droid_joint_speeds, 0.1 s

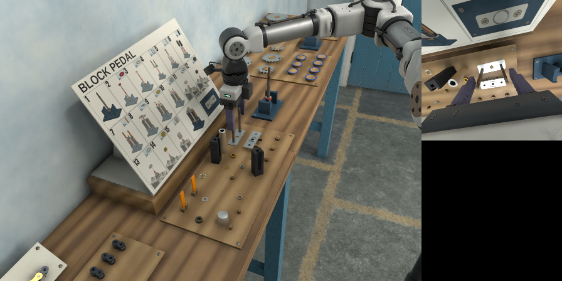R joints 71 93 -95 108 91 -85 34, 699 -144 70, 0 -1 -100, 5 -100 1, 74. Torso joints 686. Camera 354 624 643, 39 -69 -61, -89 -45 -7

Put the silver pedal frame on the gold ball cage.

[0.00, -0.01, -0.01, 0.00, -0.01, 0.01, 0.00, 0.32, 0.000]
